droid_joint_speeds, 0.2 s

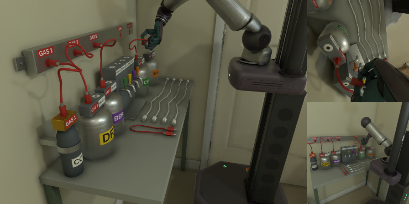R joints -26 51 -74 96 -96 -93 -87, 587 -46 299, 74 58 -33, -48 11 -87, 3, tips 18 34 106, 18 58 107, 7 45 63, -10 43 56, -22 41 51. Torso joints 698. Base. Camera 250 1084 508, 22 -88 -41, -97 -24 0

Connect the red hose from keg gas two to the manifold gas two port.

[-0.10, 0.00, -0.10, -0.05, -0.08, 0.02, -0.61, 1.00, 0.000, 0.000, 0.000, 0.000, 0.000, 0.000, 0.000, 0.000, 0.000, 0.000, 0.000, 0.000, 0.000, 0.000, 0.000, 0.002, 0.000, 0.000, 0.00]
